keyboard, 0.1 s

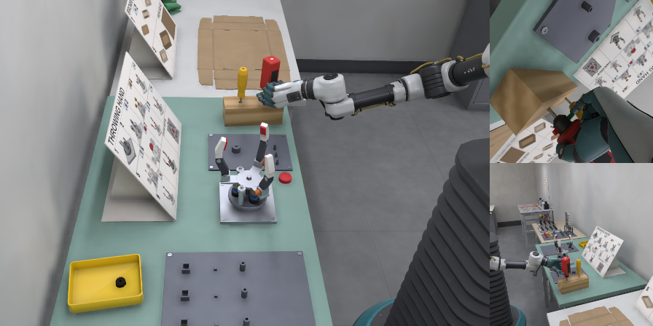R 124 893 1378, -55 18 82, -75 34 -57, 34, tips 15 14 124, 15 82 126, 6 43 74, -10 40 66, -21 39 59. Base. Camera 1013, 4 66 75, 100 -6 0

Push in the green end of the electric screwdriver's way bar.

> x12 thumb 0 8 -1 index 1 -8 -1 middle 0 0 -2 ring 0 0 -2 little 0 0 -2
